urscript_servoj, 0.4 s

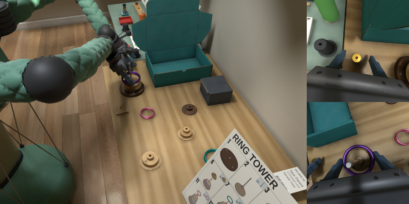R joints 102 4 -110 107 -117 67 94, 661 263 79, 47 17 -87, 33 -94 0, 91. L joints 91 84 -109 133 -139 65 -102, 619 463 35, 57 15 -81, 26 -97 0, 70. Torso joints 553. Base. Camera 963 -679 816, -15 72 -68, 98 18 -2
servoj([1.7778, 0.0668, -1.9113, 1.8741, -2.0337, 1.1684, 1.6328]) # right
rq_move(44) # right
servoj([1.5822, 1.4733, -1.9007, 2.3290, -2.4311, 1.1357, -1.7837]) # left
rq_move(93) # left
set_torso([0.553])
set_base([0.000, 0.000, 0.0000])

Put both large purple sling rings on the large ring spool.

servoj([1.7648, 0.0598, -1.9203, 1.8659, -2.0421, 1.1695, 1.6322]) # right
rq_move(67) # right
